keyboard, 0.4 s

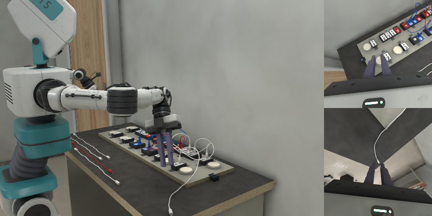R 7 419 1026, 8 86 -51, 91 -28 -32, 19. L -330 374 1785, 56 82 11, 19 0 -98, 19. Base. Camera 554, -1 21 98, 100 3 0

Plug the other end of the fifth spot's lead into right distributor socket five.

R> d5 f17 s53 k11 q10 j8
